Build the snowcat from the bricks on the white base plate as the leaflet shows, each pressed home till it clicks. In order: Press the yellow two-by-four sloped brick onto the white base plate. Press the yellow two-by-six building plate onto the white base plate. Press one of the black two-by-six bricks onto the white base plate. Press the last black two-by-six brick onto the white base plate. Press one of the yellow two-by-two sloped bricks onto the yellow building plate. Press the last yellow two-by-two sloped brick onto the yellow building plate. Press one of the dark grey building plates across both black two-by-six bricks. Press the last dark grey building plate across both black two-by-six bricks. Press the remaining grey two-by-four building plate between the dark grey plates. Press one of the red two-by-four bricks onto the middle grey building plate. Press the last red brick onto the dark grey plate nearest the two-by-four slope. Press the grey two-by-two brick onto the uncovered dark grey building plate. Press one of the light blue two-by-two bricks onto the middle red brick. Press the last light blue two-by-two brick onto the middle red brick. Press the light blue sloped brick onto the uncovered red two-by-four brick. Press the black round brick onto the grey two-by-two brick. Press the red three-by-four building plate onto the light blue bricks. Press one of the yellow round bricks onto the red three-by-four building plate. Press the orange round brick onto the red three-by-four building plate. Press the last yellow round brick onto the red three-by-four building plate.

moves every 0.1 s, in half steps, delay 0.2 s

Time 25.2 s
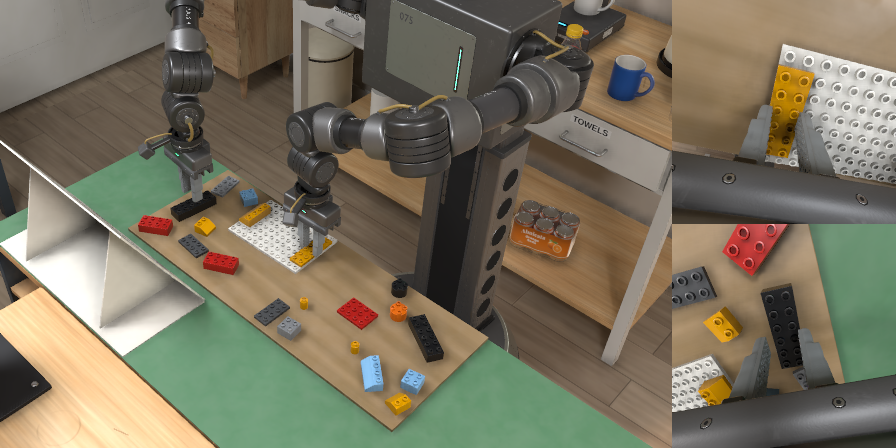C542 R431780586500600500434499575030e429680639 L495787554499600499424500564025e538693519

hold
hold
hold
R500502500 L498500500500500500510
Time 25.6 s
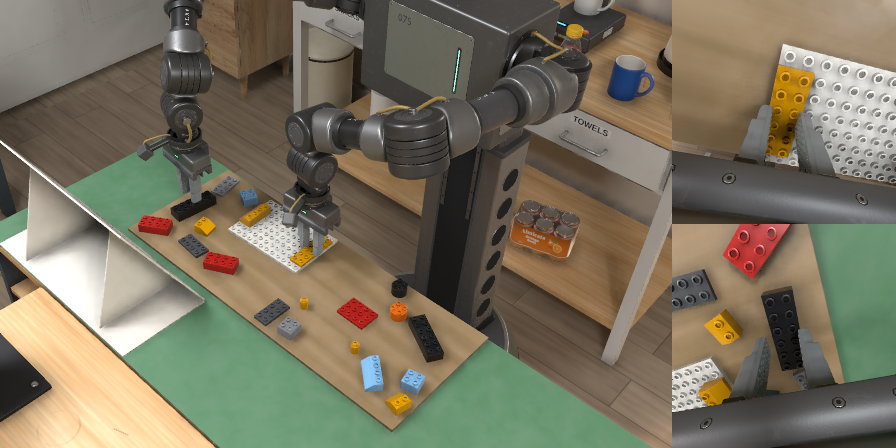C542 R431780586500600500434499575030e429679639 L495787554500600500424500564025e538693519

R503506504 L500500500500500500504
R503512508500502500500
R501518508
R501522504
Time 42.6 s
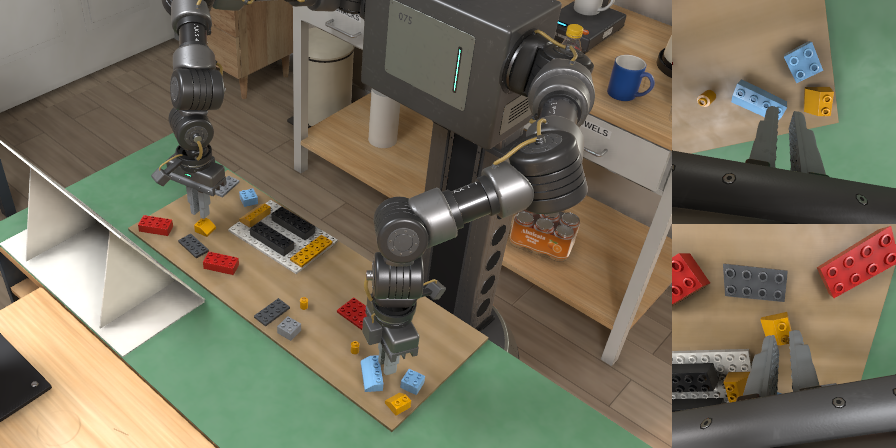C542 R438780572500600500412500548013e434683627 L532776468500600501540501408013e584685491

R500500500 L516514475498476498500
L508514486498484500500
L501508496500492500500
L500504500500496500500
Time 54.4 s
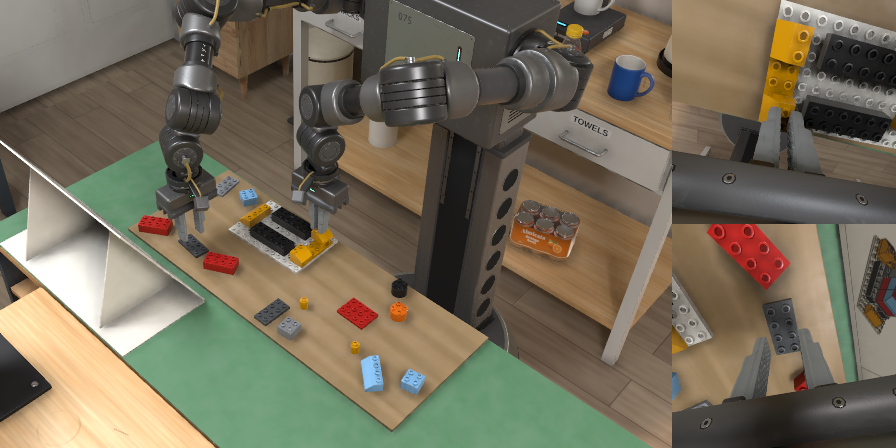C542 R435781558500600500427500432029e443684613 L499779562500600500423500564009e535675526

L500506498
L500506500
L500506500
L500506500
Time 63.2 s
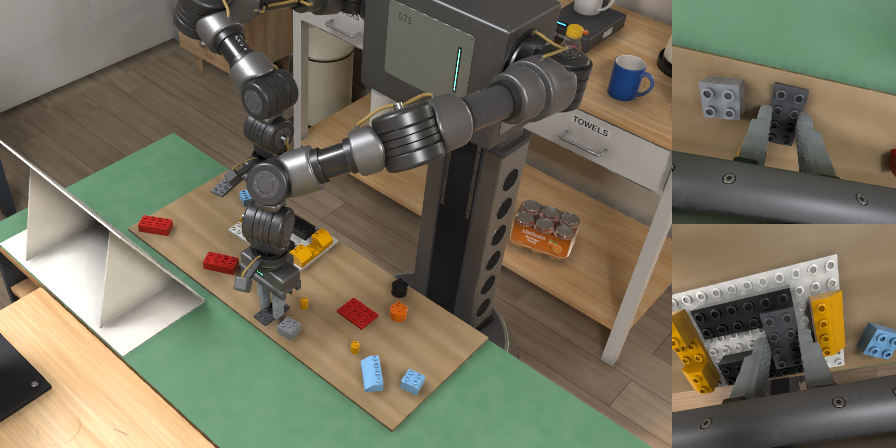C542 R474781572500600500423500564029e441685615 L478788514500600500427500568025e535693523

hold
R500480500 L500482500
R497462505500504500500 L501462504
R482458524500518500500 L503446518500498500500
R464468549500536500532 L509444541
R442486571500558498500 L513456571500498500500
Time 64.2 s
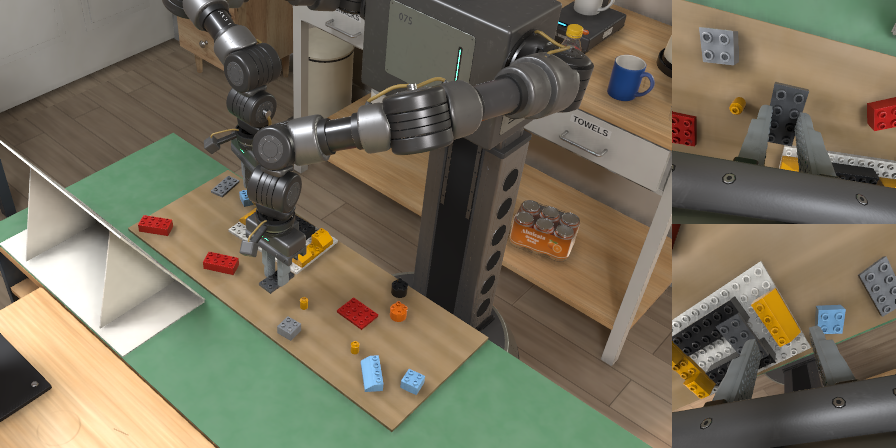C542 R462774587500600500458501591061e429682636 L480776529500600500426500567025e537682521

R449518566502584500500 L522496610
R462518547502578500500 L517502596502498498500
R473518533500570500500 L514506579502498498500
R483518517500556500500 L510516555502496500500
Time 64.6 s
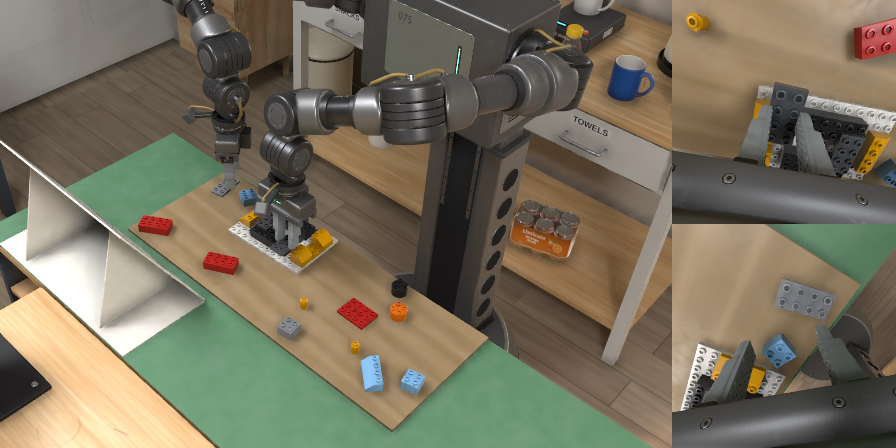C542 R449778602500600500516500599061e424686653 L485775552499600499424500566025e534682526

R494514509500540500500 L508522533
R498508502500522500500 L504522513
L503518504
hold
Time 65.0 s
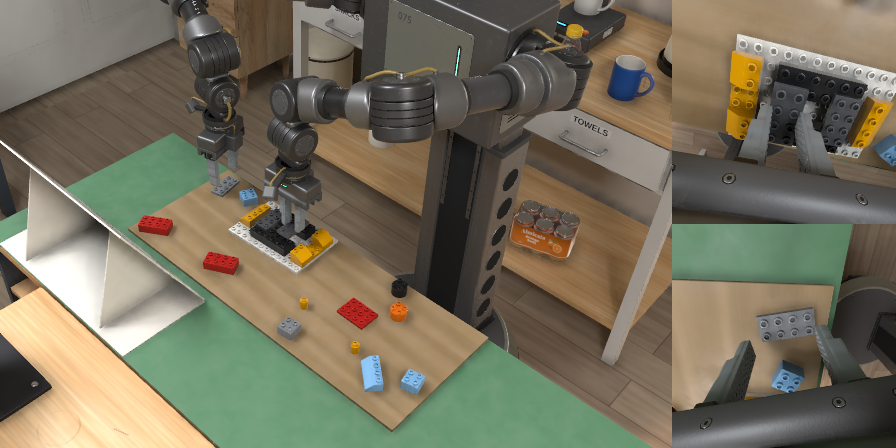C542 R446781606501600500550500587061e422689656 L486778562500600500423500564025e531685528

hold
hold
hold
L500504500
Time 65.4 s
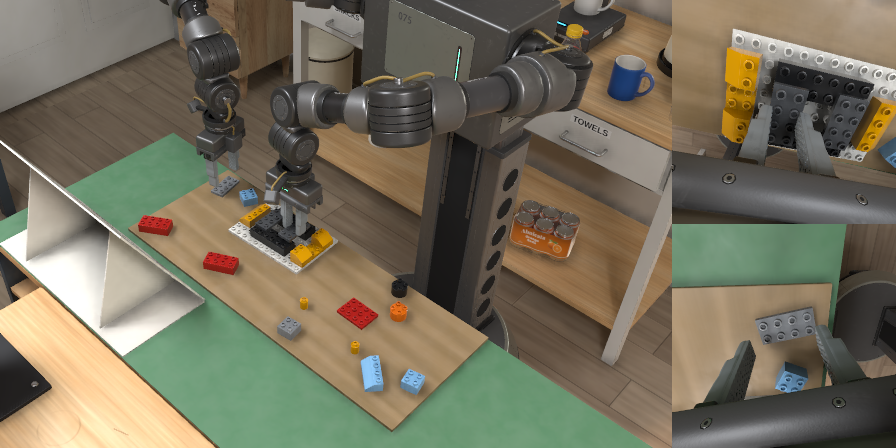C542 R446782606500600500551500586061e422689656 L486780562500600500423500564025e531686528

L500508500
L500510500
L500510500
L500514500
L500520500
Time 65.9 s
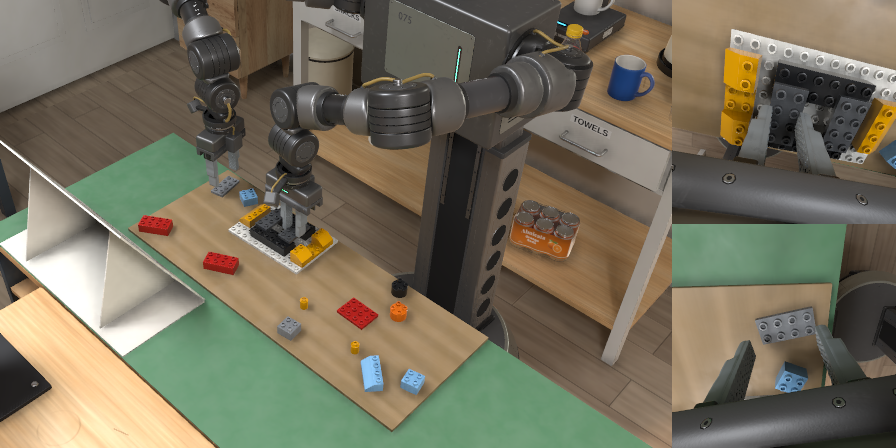C542 R446781606500600500551500586061e422689656 L486781562500600500423500564025e531687529

L500520500
hold
L500508500
L500502500
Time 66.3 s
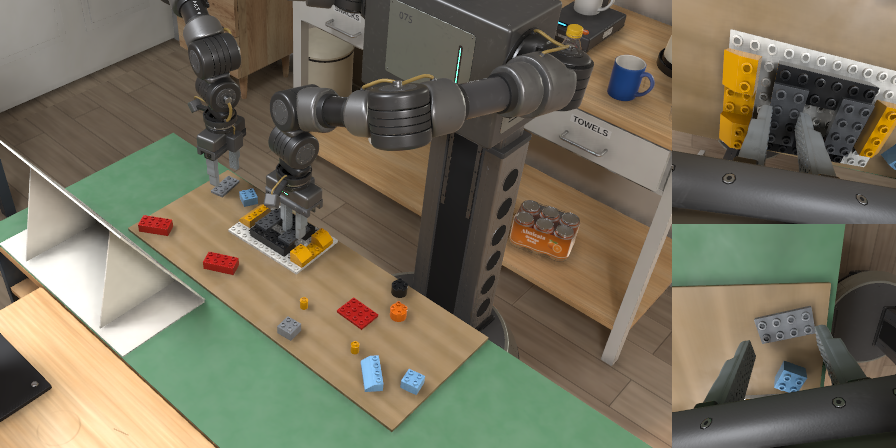C542 R447781606500600499551500586061e422689656 L486782562500600500423500564025e531688529

L500500500
hold
hold
R501504504 L500500500500500500510
R499512506e500498502 L500500500500500500504
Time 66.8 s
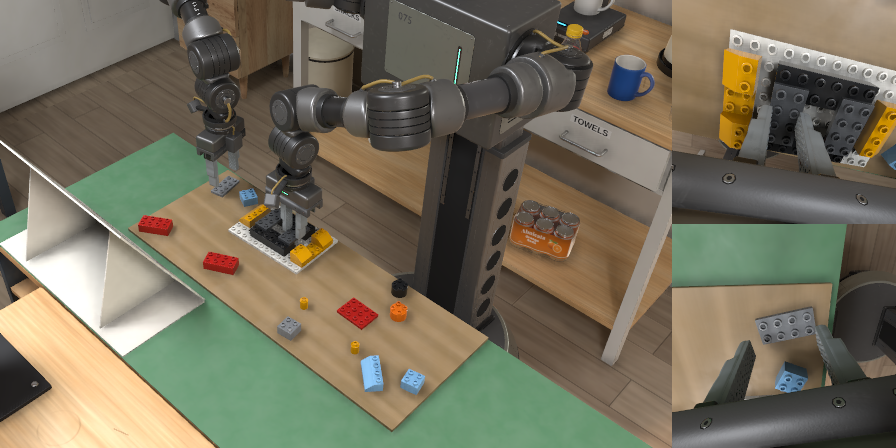C542 R446781606500600500551500586061e422689656 L486782562500600500423500564025e531687529

R499524506e501506496
R501530504e499516496
R502528500e501522492
R500524500
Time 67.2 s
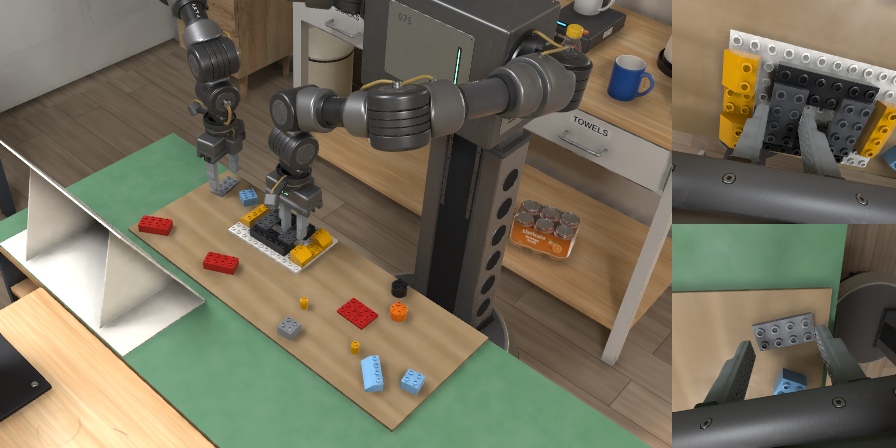C542 R446785606500600500551500586061e422691656 L486782562500600500423500564029e531687529

L502498500
R500504502 L502496500
hold
hold
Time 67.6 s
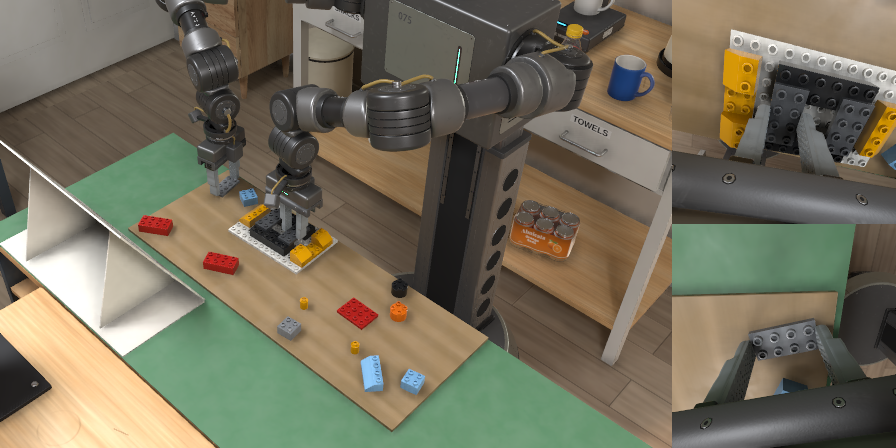C542 R446788606500600500551500586061e422693656 L486782562500600500423500564029e531687528

R502500500500500502460
R500500500500500502460
R500500500500500500460
R500502500500500500490
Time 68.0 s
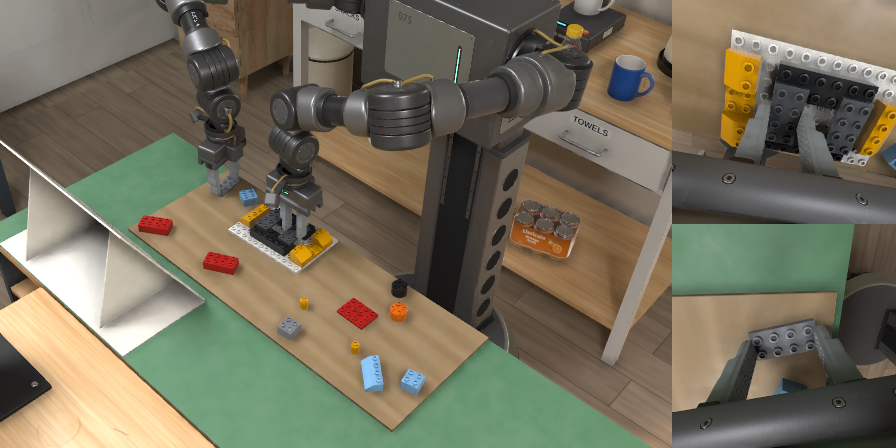C542 R446788607500600500551501586057e422693655 L486781562500600500423500564029e531687528

R500502500500500500490
R500502500502500500490
hold
hold
R500502500500500500500
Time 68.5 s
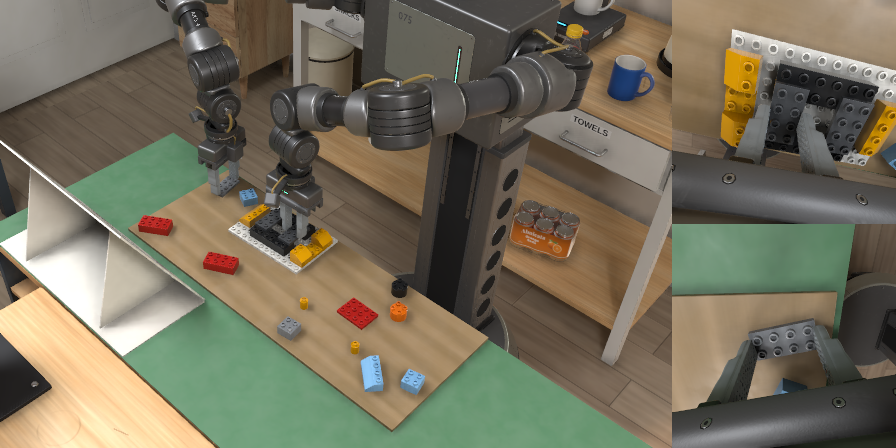C542 R446788607500600500551500586057e422693655 L486781562500600500423500564029e531687528

hold
hold
R500482500 L500480500
R504462497 L499460496500502500500
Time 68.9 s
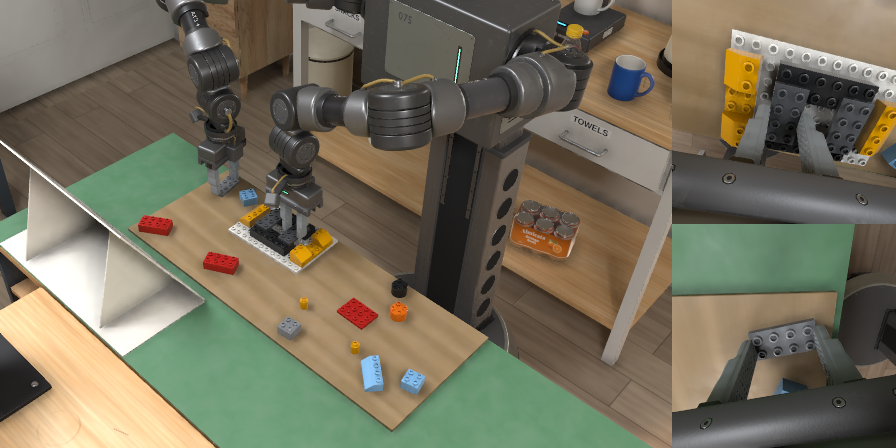C542 R446788607500600500551500586057e422693656 L486781562500600500423500564029e531687528

R514444485500502500500 L500454467500514500500
R529444468e514448465 L502464433500532500500
R549456443500504500500e526446428 L502482398500552500500e536464465
R565472419502506500500e534462403 L501496380500566500500
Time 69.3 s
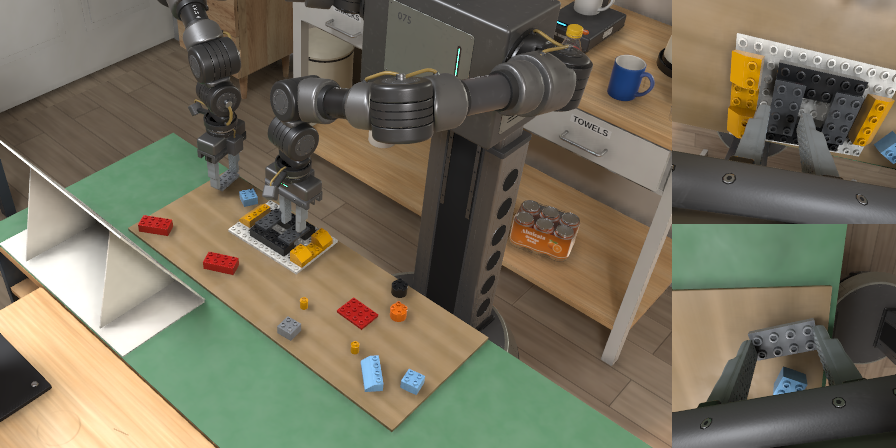C542 R448781605500600500552500585057e423686653 L486775558500600500427500569029e534681526

R575484409502508500500e540482391 L500504374500570500500
R578492411500508500500e546492392 L500506374500572500500
R576494413498508500500 L500506376500574500500
R574496414498508498500 L501508380500574500500e515506481
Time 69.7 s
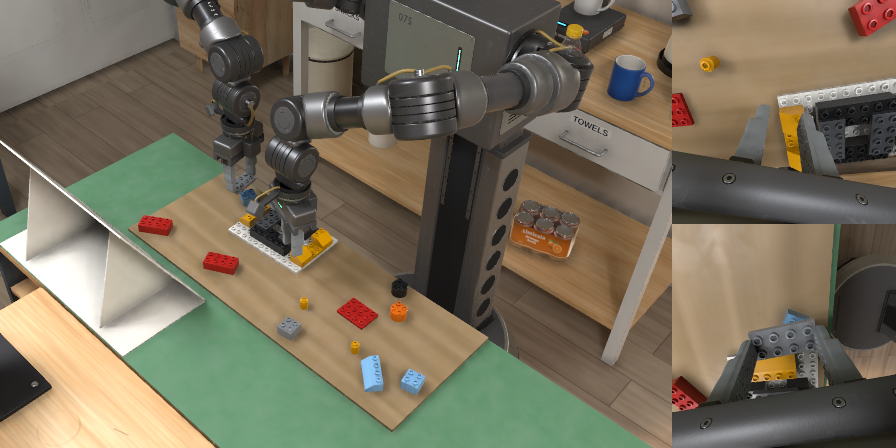C542 R461775589500600501556500583057e432681632 L487774534500600500464500593029e541677519

R568498423500508498500 L501510392500574500500e511518482
R556504435500506500500 L500514411498574500500e505528485
R540510452500506500500 L500516433498570500500e504532487
R527516467498506500500 L500516453498564500500e502532489
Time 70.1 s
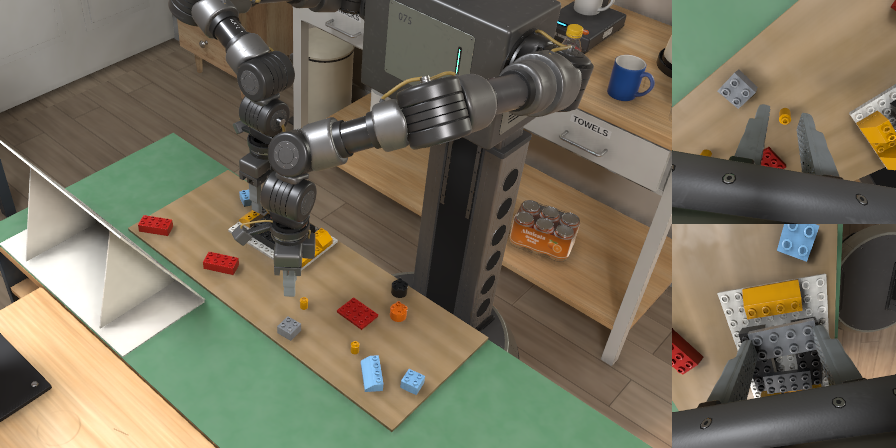C542 R475775573500600500560500580057e442681615 L487776512500600501515499599029e543680516

R513516483498506500500 L499516474500550500500e499526494
R505514495 L500514488500536500500e498516498
R500510500 L499508496500520500500
hold
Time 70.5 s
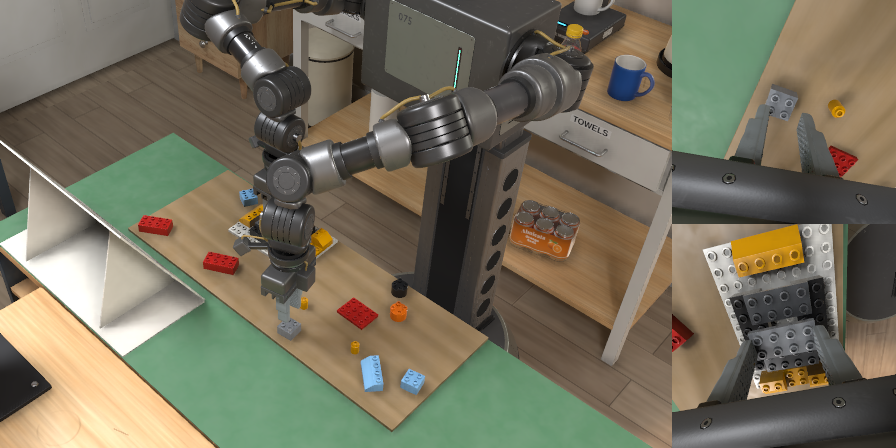C542 R480778567500600500563500577057e445684610 L487779503500600500553500585029e543685514

R500500500
hold
L500500500
hold
hold
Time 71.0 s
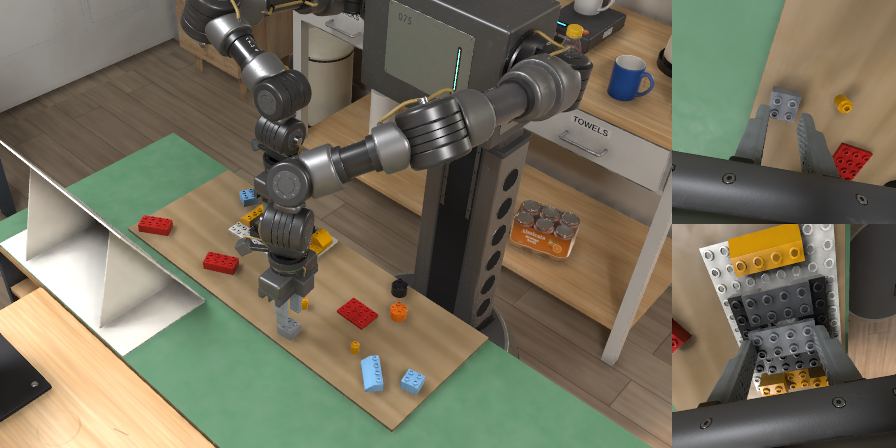C542 R480779567500600500563500577057e445684610 L487780502500600500558500582029e543685514

R500506502
R500510502
R500512502
R500508500
R502508500
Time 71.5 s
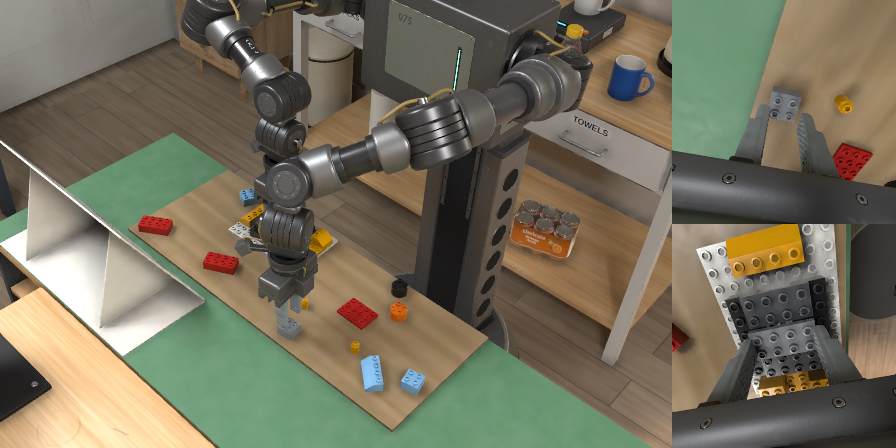C542 R480780567500600500563500577057e445686610 L487780502500600500558500582029e543685514

R502508500
R500514500
R500520500
R500520500
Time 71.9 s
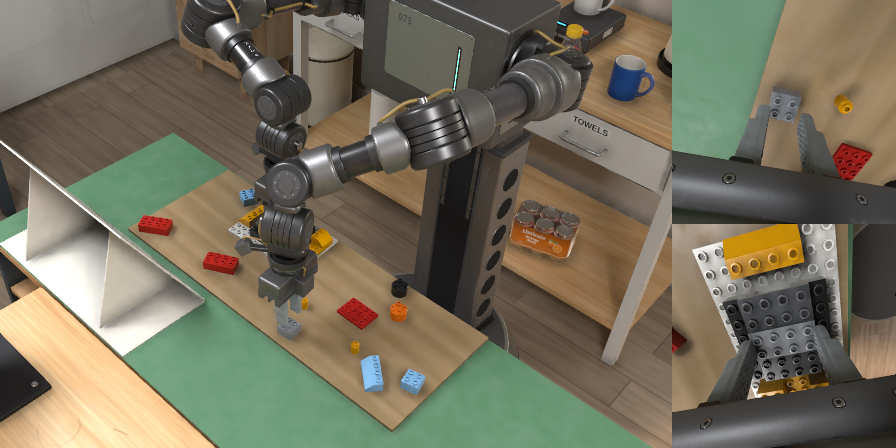C542 R480781567499600500564501577057e445687610 L487779502500600500558500582029e543685514

R500514500
R500508500
R500500500
hold
hold
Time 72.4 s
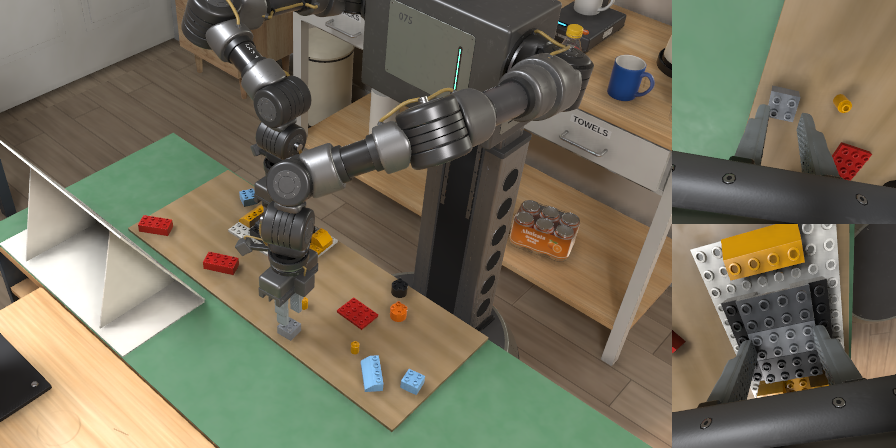C542 R480782567500600500564501577057e445687610 L487780502500600500558500582029e543685514

hold
R502500502500500500510
R502500502500500500504
hold
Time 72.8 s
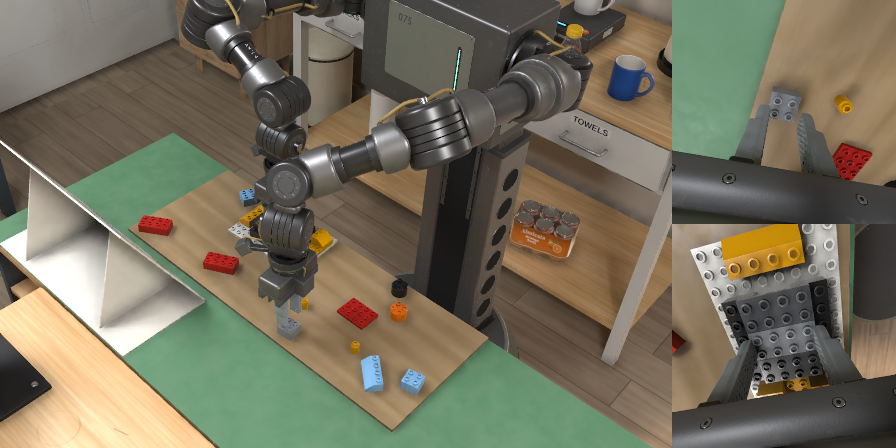C542 R480782567500600500563501577057e445687610 L487780502500600500558500582029e543685514

R500500500
hold
hold
R500490500
R500474500
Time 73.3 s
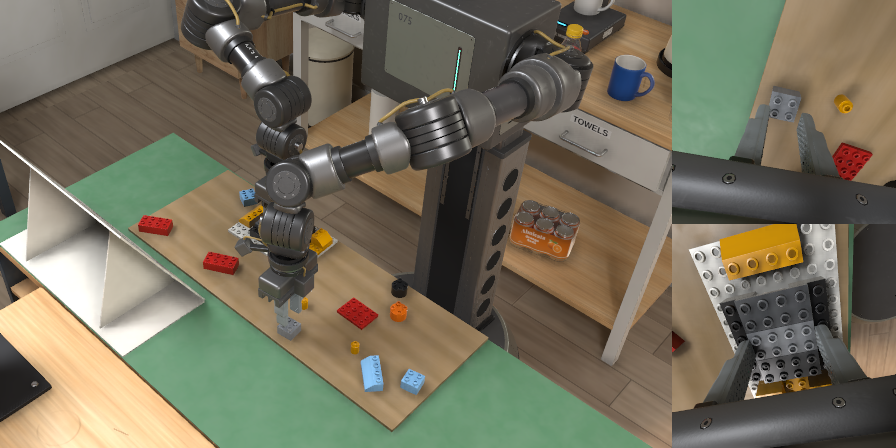C542 R480782567500600500563500577061e445687610 L487780502500600500558500582029e543685514

R490462492500498500500
R472460479500492500500
R451470462502486500500
R434484447500480500500
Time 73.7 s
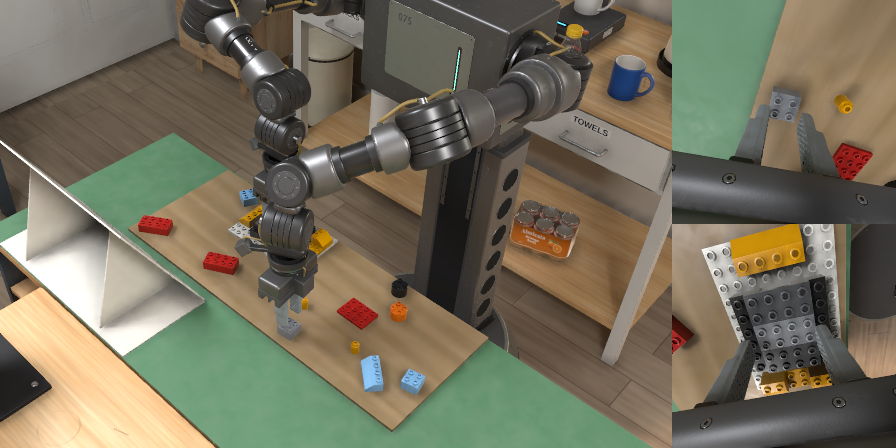C542 R478776565500600500562500579061e445683611 L487780502500600500558500582029e543685514

R424500438500476500468e516492485
R419508435500474500500
R425510442500474500500
R436512450498476500500
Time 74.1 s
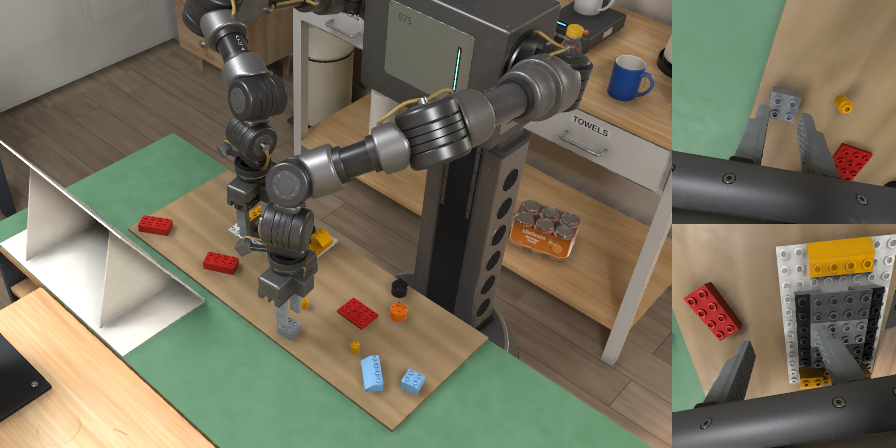C542 R463775554500600501548499587053e448681608 L487780502500600500558500582029e543685514

R450516460498476500500
R464518470498478502500
R476518482500480502500
R486514490500484502500
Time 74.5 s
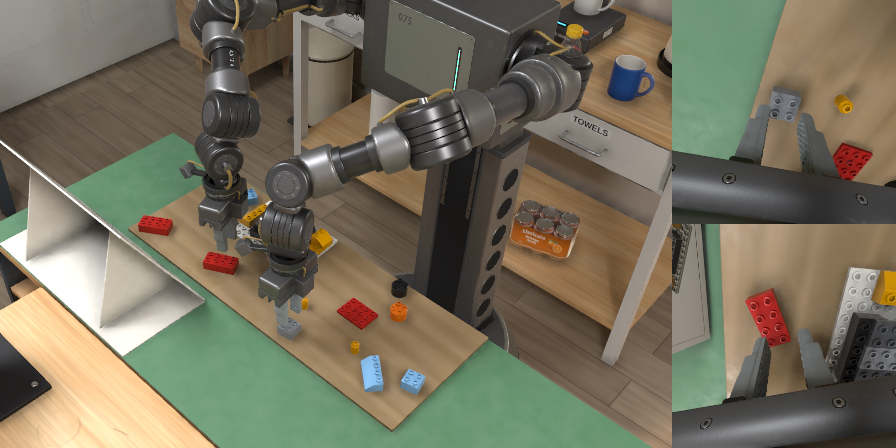C542 R453777545501600500533500594029e453685603 L487780502500600500558500582029e543685514

R495510497
R500506500498496500500
R500502500
hold
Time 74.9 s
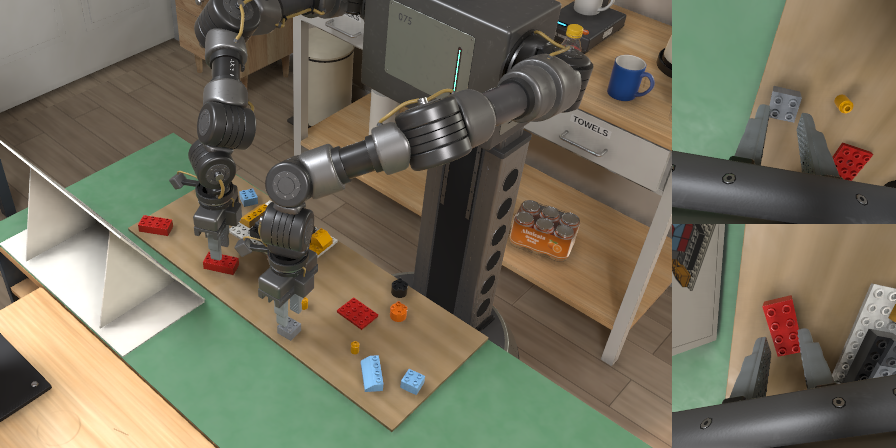C542 R451780544500600500526500597029e454686601 L487780502500600500558500582029e543685514

hold
hold
R500514502
R498528502
R498532502
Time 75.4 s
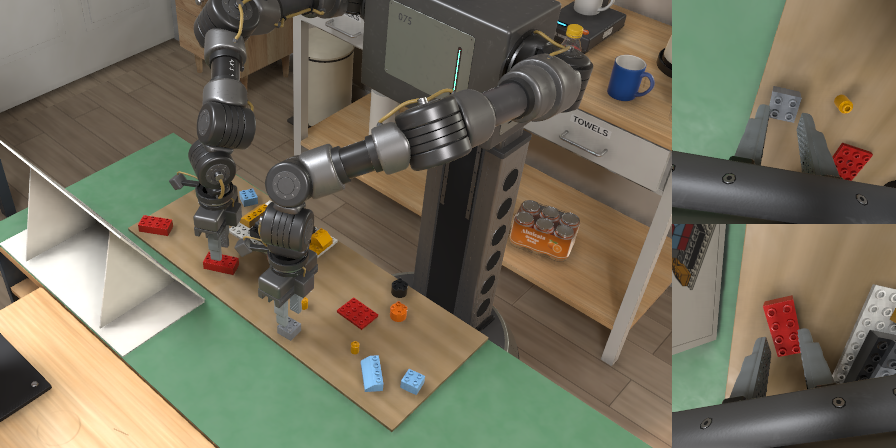C542 R451780544500600500525500597029e454687601 L487780502500600500558500582029e543685514

R500522500
hold
R500504500
R500502500500500500471
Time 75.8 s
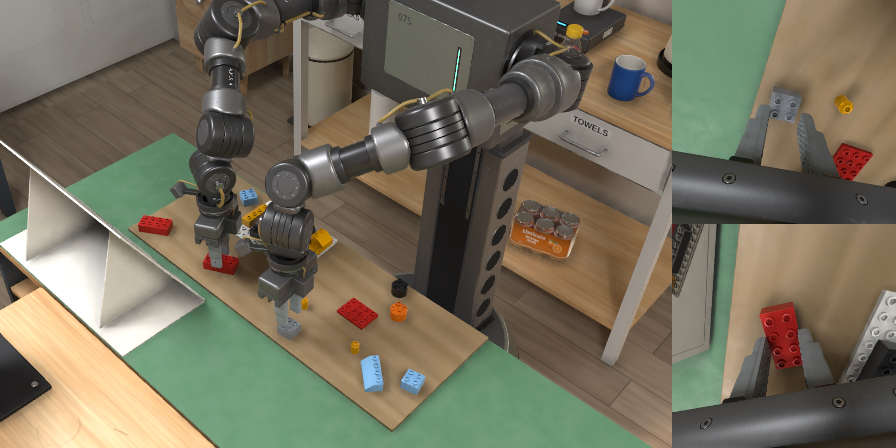C542 R451785544500600500526500597029e454690601 L487780502500600500558500582029e543685514

hold
hold
hold
hold
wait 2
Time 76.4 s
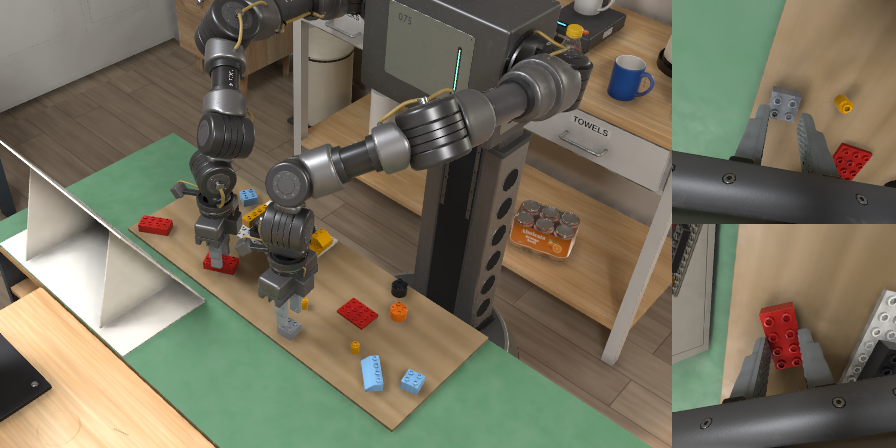C542 R451785544500600500526500597029e454690601 L487780502500600500558500582029e543685514

hold
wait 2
R500482500
R502464502500498500500
R512448510500486500500
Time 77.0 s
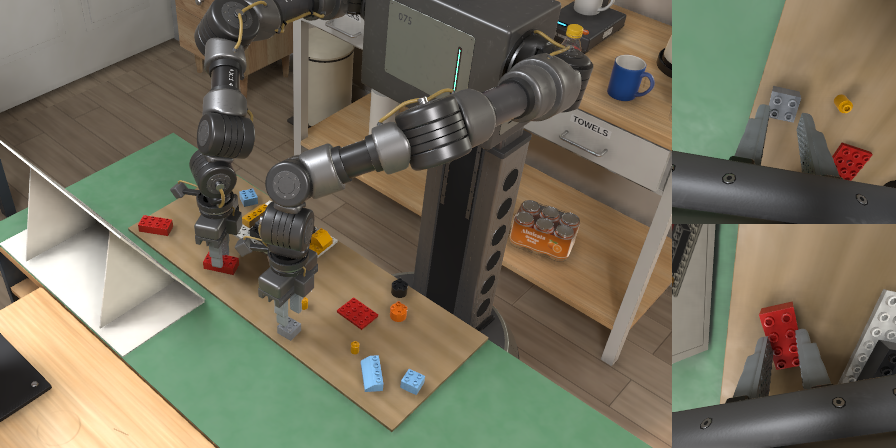C542 R451784544500600500525500597025e454689601 L487780502500600500558500582029e543685514

R531446525500470500500
R554454543500452500500e487436529
R573470558502440500500e485446531
R583482567502434500500e489452528
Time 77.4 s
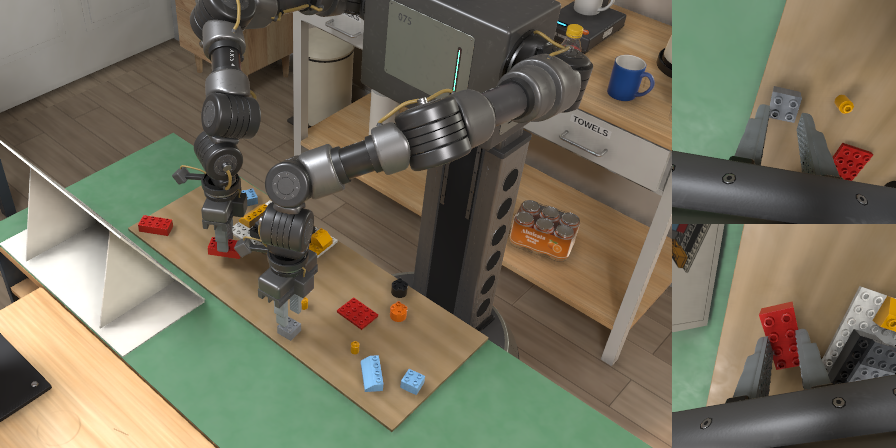C542 R456774548500600499507501600025e451679605 L487780502500600500558500582029e543685514

R585488566502432498500
R575494558502432498500
R564500550500432500500
R547506536500436500500
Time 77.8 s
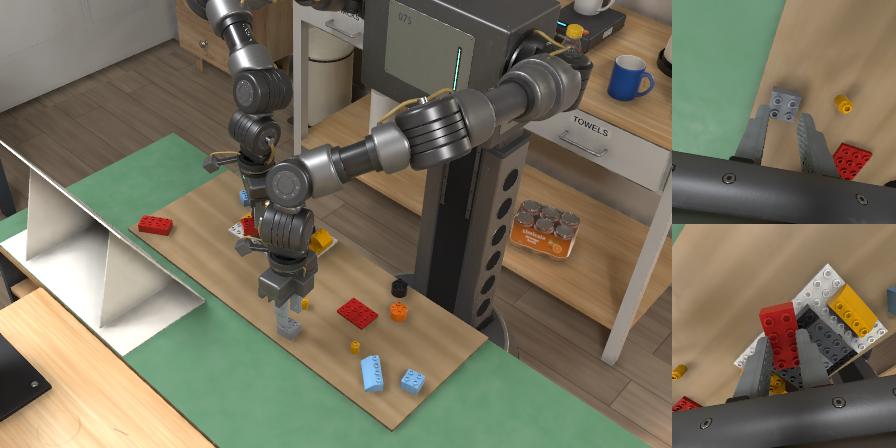C542 R473772561500600500461500592025e450671610 L487780502500600500558500582029e543685514

R535512526502442500500
R519516515502454498500
R509514506500468498500
R502510502500482500500
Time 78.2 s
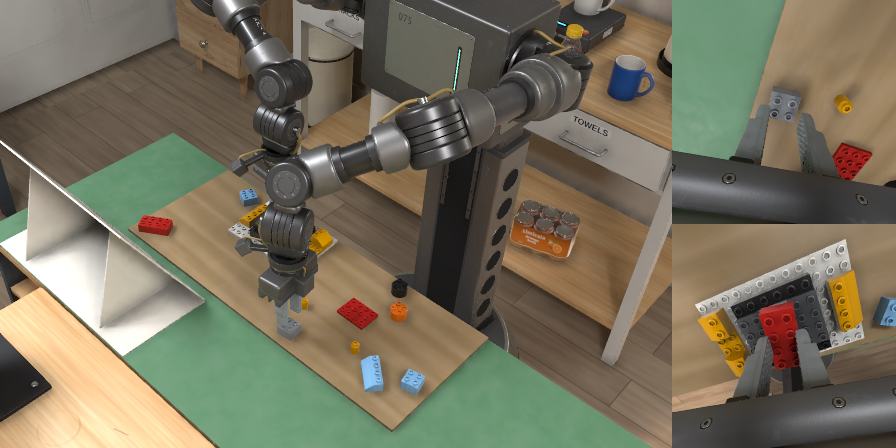C542 R480774567500600500428500570025e451670609 L487780502500600500558500582029e543685514

hold
R500500500
hold
hold
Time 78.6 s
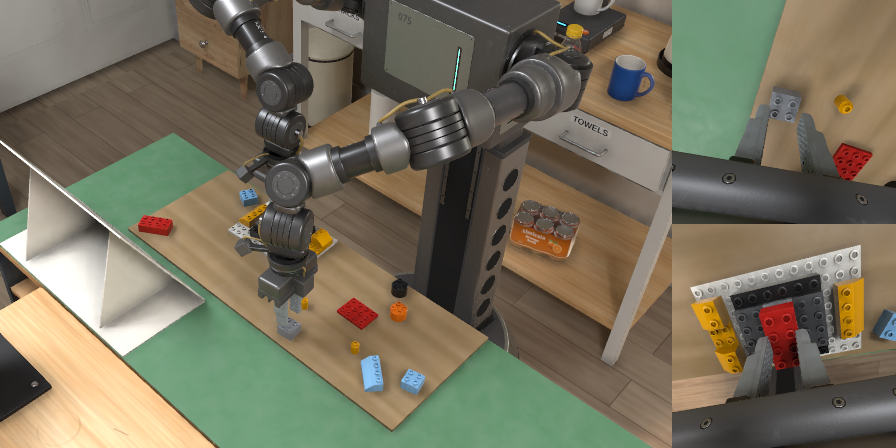C542 R480775567500600500423500564025e451671609 L487780502500600500558500582029e543685514

R500504500
R500508500
R500510500
R500508500
R500508500
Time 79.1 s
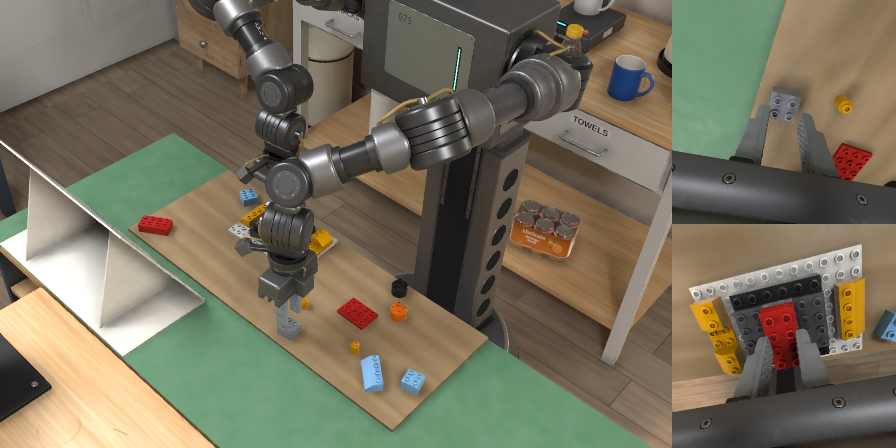C542 R480776567500600500423500564025e451672609 L487780502500600500558500582029e543685514

R500510500
R500512500
hold
hold
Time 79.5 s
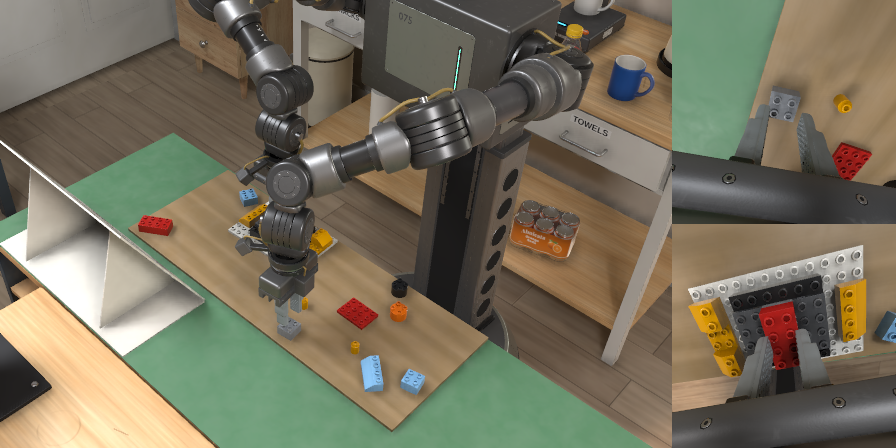C542 R480776567500600500423500564025e451672609 L487779502500600500558500582029e543685514

R500516500
R500520500
R500526500
R500530500
hold
R500522500
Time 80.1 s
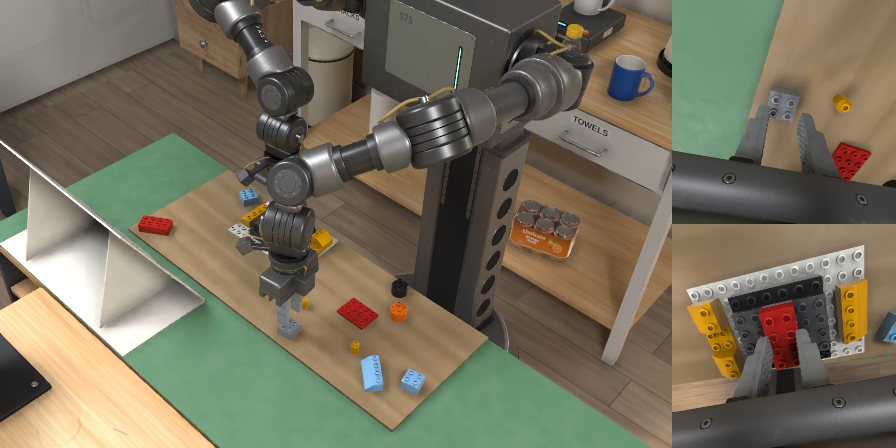C542 R480777567499600500423500564025e451673608 L487779503500600500558500582029e543685514

R500512500 L498502498500500500500
R500502500e500494502
R500500500e500492502
R500498500
hold
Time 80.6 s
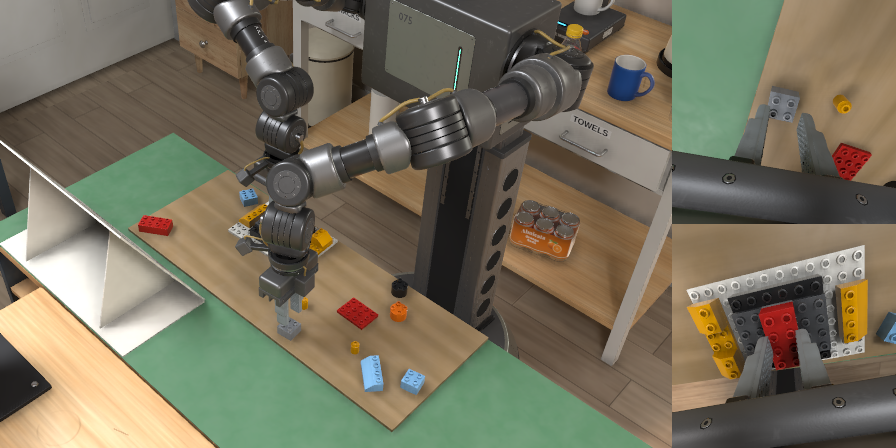C542 R480777567500600500423500564025e451672608 L487780502500600500558500582029e543685514

hold
hold
R500500500500500500510
R500500500500500500504
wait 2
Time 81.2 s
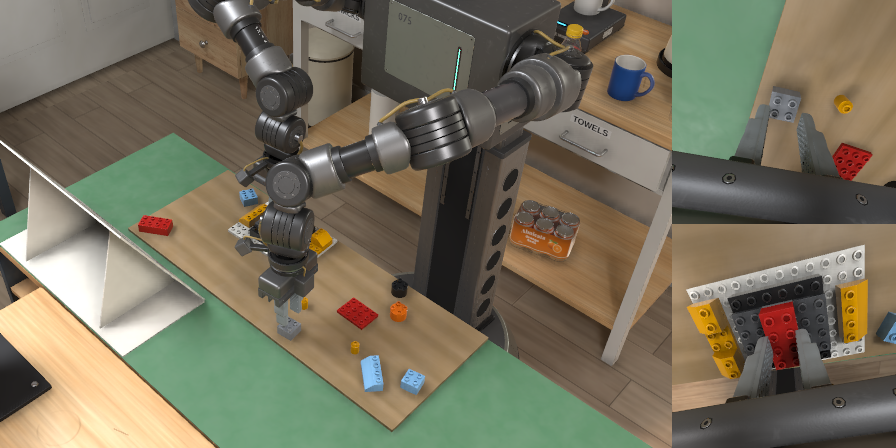C542 R480777567500600500423500564025e451672608 L487780502500600500557500582029e543685514

R500490500
R502470500
R486460502500496500500
R458462503500492500500
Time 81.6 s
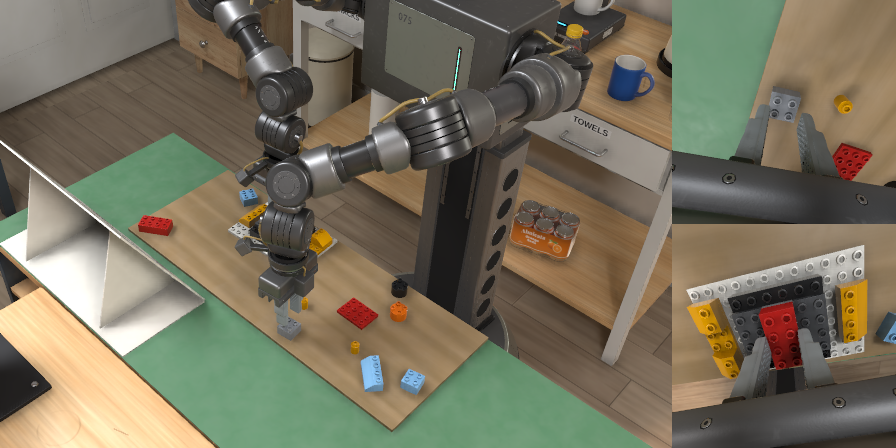C542 R480776567500600500423500564029e451670609 L487780502500600500558500582029e543685514

R424476505500488500532
R399494506500484500500
R387506506500480500500
R385512506500480500500e462520539
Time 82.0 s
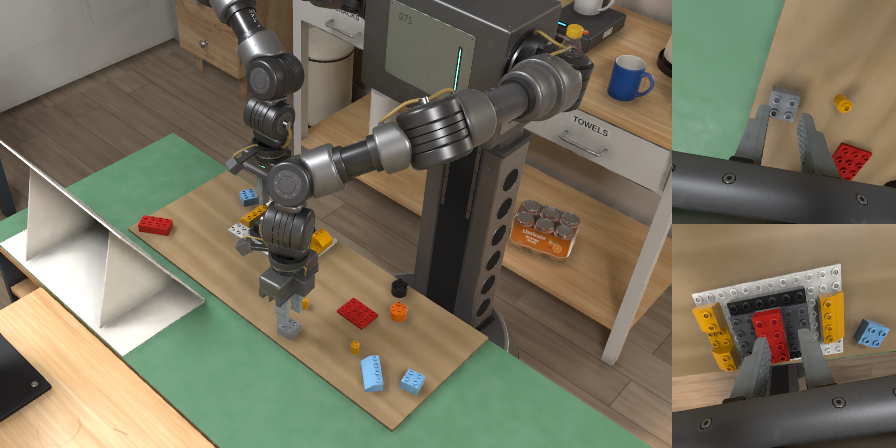C542 R470769568500600500419500559029e446667616 L487779502500600500558500582029e543685514

R385512506500480500500e458538538
R386514508500480500500e463540533
R386514508500478500500e470540526
R387516506498478502500e477538518
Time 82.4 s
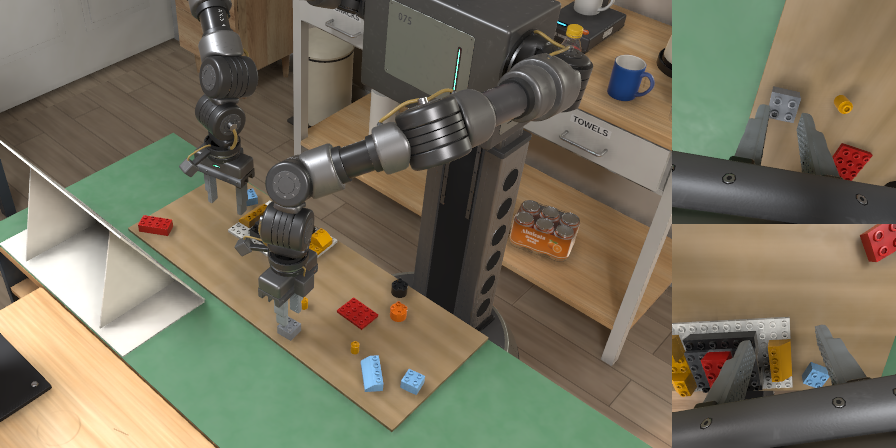C542 R447772569500600500411500547061e439673623 L487780502500600500558500582029e543685514

R396516506498480502500e482540511
R410518506500480502500e490536502
R432518504500480500500e497530492
R449518501500480500500e497530494
